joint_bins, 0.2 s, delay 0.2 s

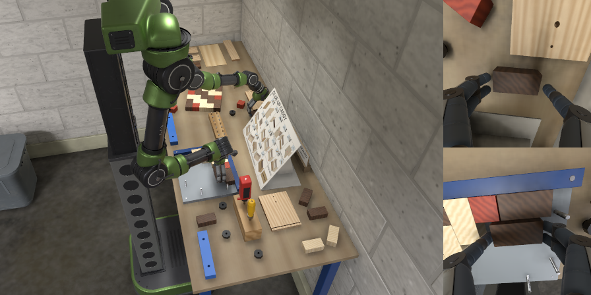R joints -26 -25 105 39 -66 104, 267 -58 58, -1 0 -100, 0 -100 0, 75, tips 0 -46 145, 12 46 147, -12 46 147. L joints 16 16 61 18 -39 153, 593 350 39, 0 0 -100, 100 -1 0, 87, tips 0 52 146, 12 -51 147, -12 -52 147. Torso joints 841. Base. Camera 10 -1201 1345, 17 70 -69, 97 -23 0

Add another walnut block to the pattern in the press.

130 128 128 131 127 125 152 128 122 128 128 133 128 128 134 128 128 128 128 128 128 128 126 128 123 128 128 131 128 128 132 128 128 128 128 128
